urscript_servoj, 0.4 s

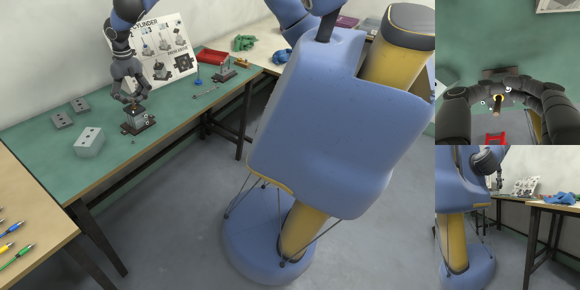R joints 137 -5 -122 101 -45 39 -51, 638 220 893, 0 0 -100, -34 -94 0, 0, tips 0 -14 159, 15 2 155, -15 14 161. Torso joints 444. Base. Camera -19 752 1420, 33 -64 -69, -87 -49 4
servoj([2.3877, -0.0857, -2.1266, 1.7675, -0.7876, 0.6757, -0.8944])
rq_move(255)
set_thumb([0.000, -0.014, 0.159])
set_index([0.015, 0.002, 0.155])
set_middle([-0.015, 0.014, 0.161])
set_torso([0.444])
set_base([0.000, 0.000, 0.0000])

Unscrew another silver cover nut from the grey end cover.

servoj([2.4528, -0.1299, -2.2113, 1.7711, -0.6423, 0.7087, -1.4643])
set_thumb([0.000, -0.011, 0.157])
set_index([0.015, 0.001, 0.155])
set_middle([-0.015, 0.010, 0.160])
set_base([0.000, 0.000, -0.0001])
